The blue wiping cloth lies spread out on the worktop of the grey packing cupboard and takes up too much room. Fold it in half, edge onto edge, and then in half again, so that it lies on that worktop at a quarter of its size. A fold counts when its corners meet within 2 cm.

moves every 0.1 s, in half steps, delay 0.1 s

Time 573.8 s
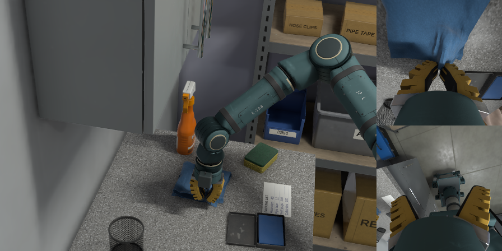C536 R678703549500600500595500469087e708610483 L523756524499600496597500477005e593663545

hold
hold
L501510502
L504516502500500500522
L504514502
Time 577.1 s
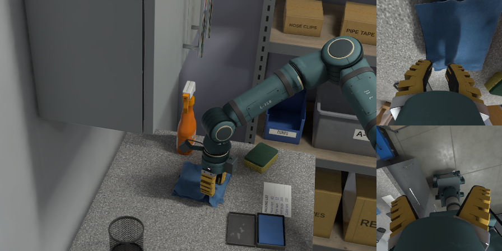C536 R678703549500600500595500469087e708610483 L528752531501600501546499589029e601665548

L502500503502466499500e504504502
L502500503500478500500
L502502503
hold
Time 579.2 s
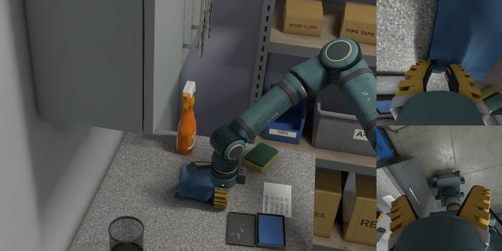C536 R678703549500600500595500469087e708610483 L535760529501599510514490598028e601666549

L500480500
L500476500
L500480500
L498486501
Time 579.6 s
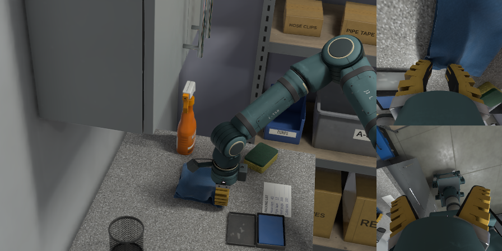C536 R678703549500600500595500469087e708610483 L535757529501599510514490598028e602664548

L500494500
L500498500
hold
hold
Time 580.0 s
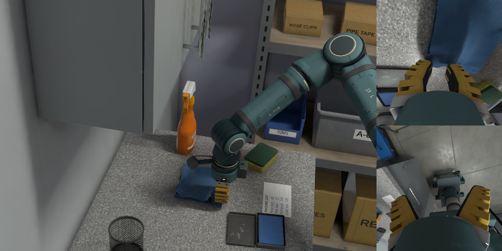C536 R678703549500600500595500469087e708610483 L535755529501599510514490598028e602663548

L497494500500512500500
L493488501500524500500e497502500
L493488501498532501500
L493492501497536502500
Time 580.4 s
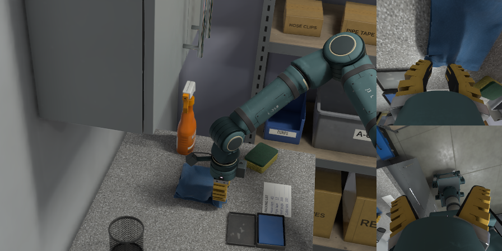C536 R678703549500600500595500469087e708610483 L534754529502599510525490596028e602662548

L496494501498540501500
L494494499500540503500
L494496499500540503500e500500500
L494496499498540504500
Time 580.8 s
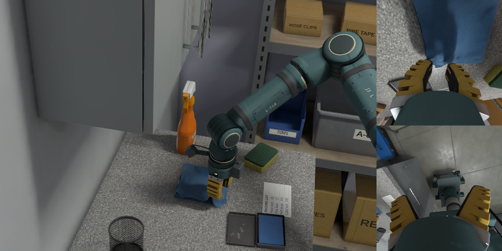C536 R678703549500600500595500469087e708610483 L533752529503600508551491586028e601662547

L496498501497538502500
L496498501498538501500
L494498499498540501500
L493498498500538503500e494502499
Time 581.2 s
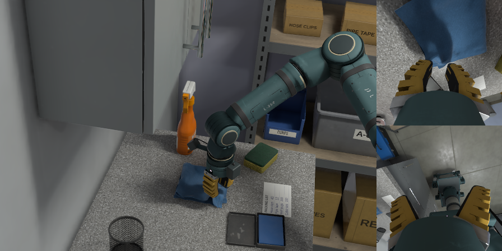C536 R678703549500600500595500469087e708610483 L532752529504600506573493568028e601662547

L493498498500538503500
L493500498497540502500
L493500498497540502500
L494500499500538503500e497502500
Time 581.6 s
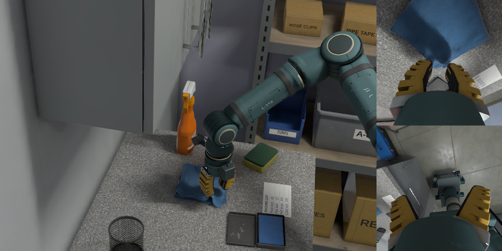C536 R678703549500600500595500469087e708610483 L530752529503600503589496545028e600661547

L494500499500538503500
L493500498497540502500
L493500498497540502500
L496500498498538501500e497502500
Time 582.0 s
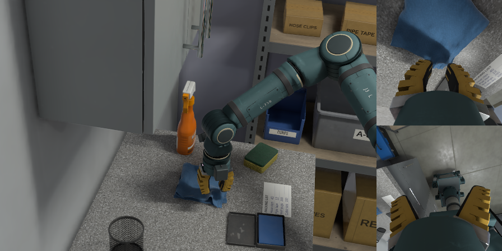C536 R678703549500600500595500469087e708610483 L529752528502600501598498518028e599661547

L494500499500540503500
L494500499500540503500
L494500499500540503500
L499500498498536501500e503498500
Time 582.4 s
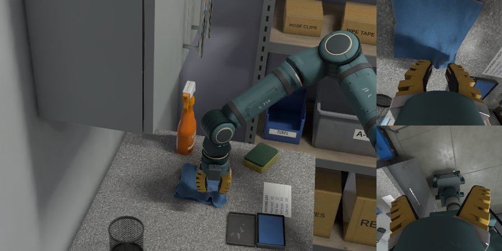C536 R678703549500600500595500469087e708610483 L528752528501600501599499489028e598661546

L499500498498522501500
L497500500
hold
L497500500500500500500
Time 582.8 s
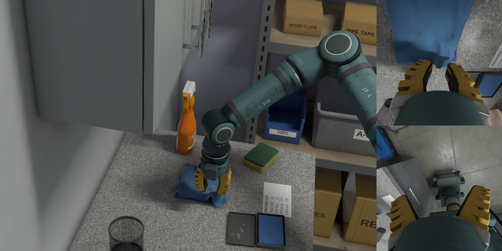C536 R678703549500600500595500469087e708610483 L527752528500600500597500476028e598661546

hold
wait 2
L502516496
L502532493
L501538494
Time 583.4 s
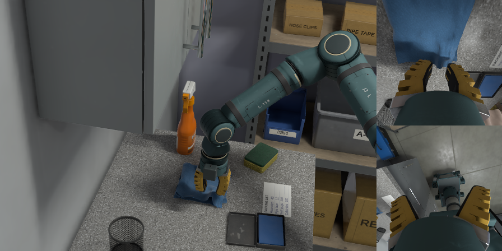C536 R678703549500600500595500469087e708610483 L527753528500600500597500476028e598661546

L499532498
L500520500
hold
hold
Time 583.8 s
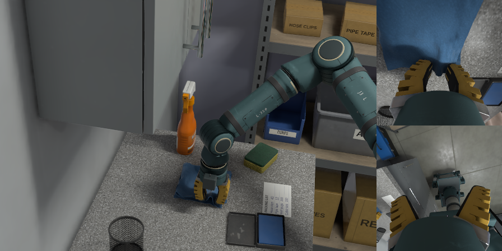C536 R678703549500600500595500469087e708610483 L527759527500600500597500476028e596665547

L500500500500500500478
hold
hold
hold
hold
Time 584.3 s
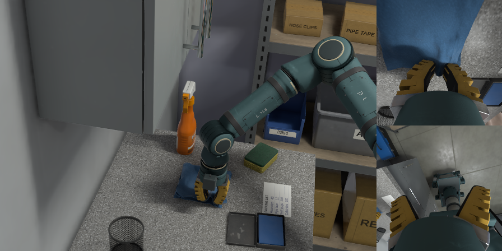C536 R678703549500600500595500469087e708610483 L527759527500600500597500476008e596665547

L500500500500500500497
hold
L500500500500500500505
hold
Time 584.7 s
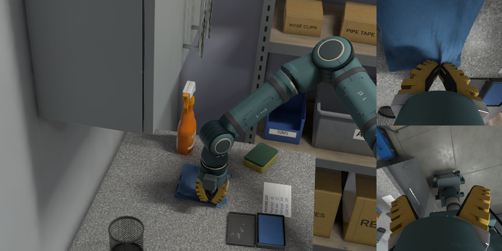C536 R678703549500600500595500469087e708610483 L527759527500600500597500476001e596665547

hold
hold
hold
hold
L500500500500500500497
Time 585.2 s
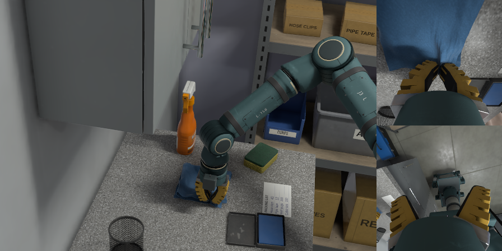C536 R678703549500600500595500469087e708610483 L527759527500600500597500476004e596665547

hold
hold
L501490502499500498505
L501482502499500496500e502494499
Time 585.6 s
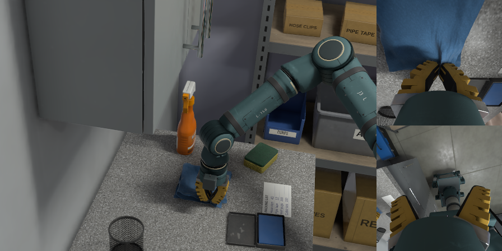C536 R678703549500600500595500469087e708610483 L527759527500600499597500476001e596665547

L501480502498500484500e489498496
L498482501495500474500e471508492
L498484501492500468500
L500486503491500466500
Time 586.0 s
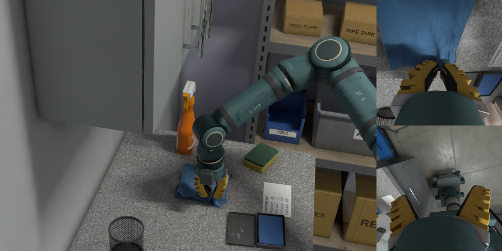C536 R678703549500600500595500469087e708610483 L527755527513599497596487476006e593665546

L501486502491500466500
L501488502492500468500
L502492499495500478506
hold
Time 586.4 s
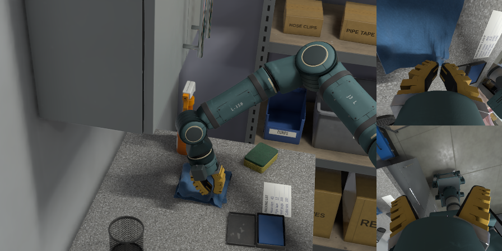C536 R678703549500600500595500469087e708610483 L528753528535593491590464477006e585667543

hold
L501500502
hold
hold
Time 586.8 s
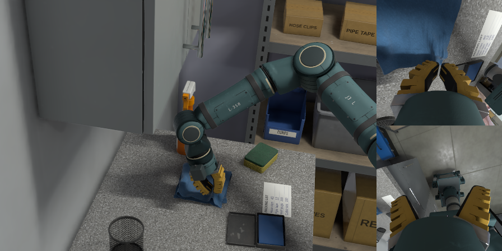C536 R678703549500600500595500469087e708610483 L528752528537593491590462477004e584667543

hold
L500500500498484504527e505504503
L503500500495470507500
L503500500493462508500
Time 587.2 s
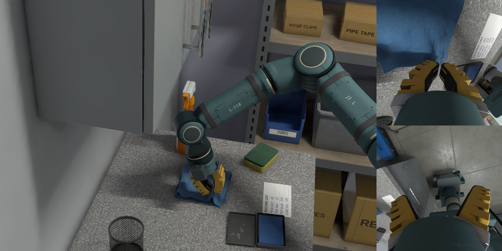C536 R678703549500600500595500469087e708610483 L528752528536593492592464484004e584667543

L504500502496462508500
L503500500496462508500e512500506
L503500500493462508500
L503500500493464508500
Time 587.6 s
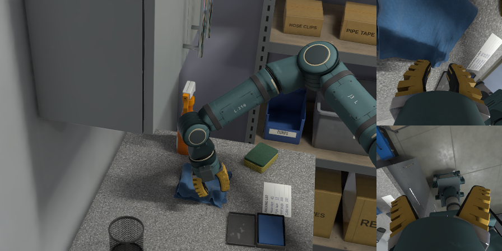C536 R678703549500600500595500469087e708610483 L528752528532595498594469511033e586667544

L504500502496464508500
L506500501496462508500
L504500499493462508500e519502508
L503500500493464508500
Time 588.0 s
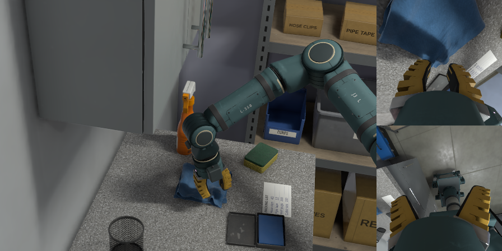C536 R678703549500600500595500469087e708610483 L529752528526597502589475537034e589666545

L502500503495464507500
L504500502496462508500
L503500500495464509500e522502508
L504500502493464508500
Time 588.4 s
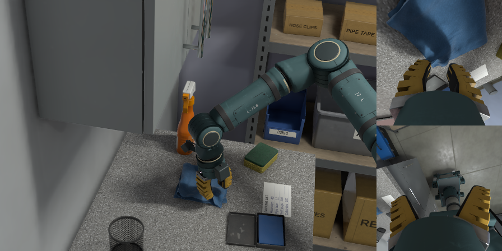C536 R678703549500600500595500469087e708610483 L530752528519598505577482561034e592666546

L504502502495464507500
L504502502496462508500
L506500501496462508500e525506509
L504500502493464508500
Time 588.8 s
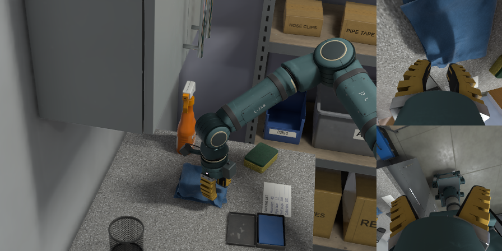C536 R678703549500600500595500469087e708610483 L531753528512599506559488580034e596666547

L504500502493464508500
L502500503496464508500
L503500500496462508500
L503500500493462508500e521510507
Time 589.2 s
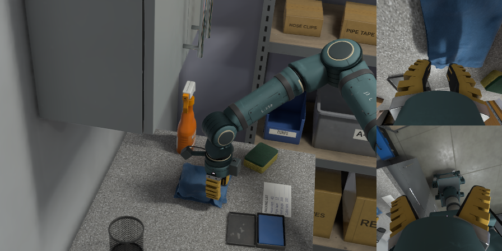C536 R678703549500600500595500469087e708610483 L532752529506600504536494593034e601667549

L500500500495466507500
L501500502497480505500
L503500500500492503500
hold
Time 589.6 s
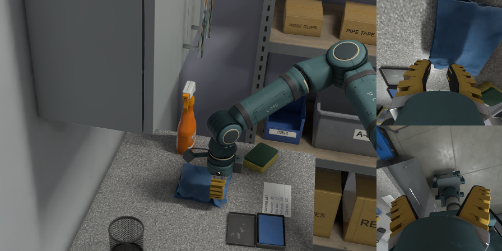C536 R678703549500600500595500469087e708610483 L532752529501600502518498598034e605668550

L501502502
hold
L500500500
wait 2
L504518499
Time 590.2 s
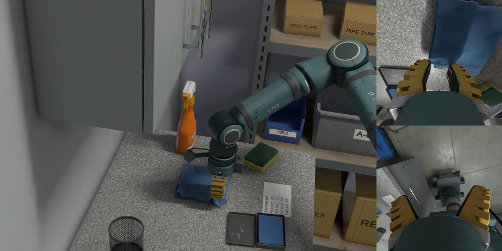C536 R678703549500600500595500469087e708610483 L532753529500600502517498598034e605668550

L508536497e498522504
L508544497e499530506
L505540496e495528504
L502526499
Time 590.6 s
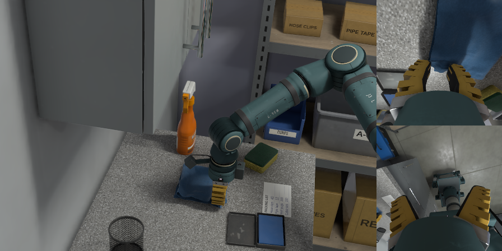C536 R678703549500600500595500469087e708610483 L533758529501600502517498598034e605672551

L500508500500500500497
L500506500499500498490
hold
L502504499
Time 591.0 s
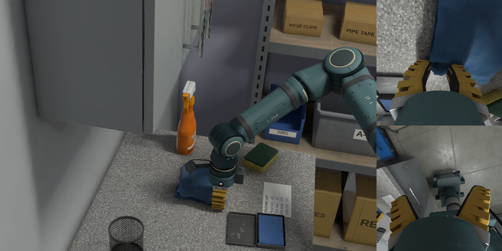C536 R678703549500600500595500469087e708610483 L533761528501600502517498598034e604674551

hold
L500504500500500500490
L500504500500500500492
hold
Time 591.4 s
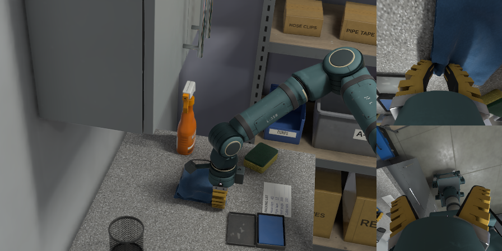C536 R678703549500600500595500469087e708610483 L533761528501600502517498598020e604674551

L502504499498500501496
hold
L500504500
hold
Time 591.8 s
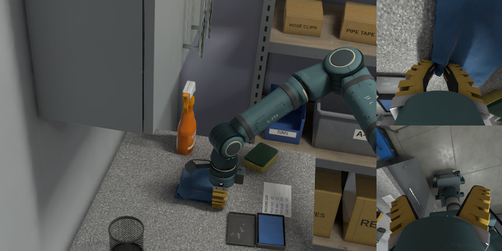C536 R678703549500600500595500469087e708610483 L534761528500600502518498598019e605674551

L500504500499500498491
L500504500500500500491
L500504500500500500494
L502504499500500500494
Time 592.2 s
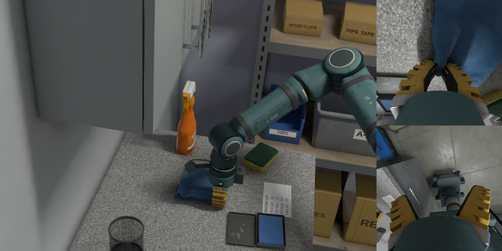C536 R678703549500600500595500469087e708610483 L533761529501600502518498598012e604674551

L502504499499498498494
hold
hold
L500502500498502501505
